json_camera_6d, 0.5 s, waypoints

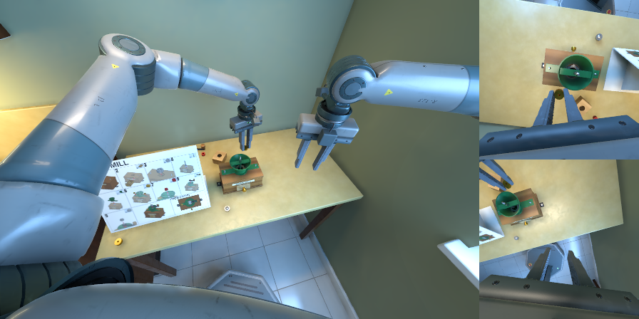R 212 15 506, 0 66 75, 98 13 -11, 44. L 27 -62 753, 0 66 75, -86 38 -33, 23. Base. Camera 712, 0 -66 -75
{"right": {"position": [0.212, 0.015, 0.506], "rotation": [0.173, -0.744, 0.646, 0.985, 0.131, -0.113], "gripper": 0.044}, "left": {"position": [0.027, -0.062, 0.753], "rotation": [0.503, 0.649, -0.570, -0.864, 0.380, -0.330], "gripper": 0.023}, "base": [0.000, 0.000, 0.000]}

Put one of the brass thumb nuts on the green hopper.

{"right": {"position": [0.213, 0.015, 0.506], "rotation": [0.173, -0.743, 0.646, 0.985, 0.131, -0.113], "gripper": 0.044}, "left": {"position": [0.084, -0.019, 0.735], "rotation": [0.989, 0.113, -0.099, -0.150, 0.743, -0.653], "gripper": 0.013}, "base": [0.000, 0.000, 0.000]}
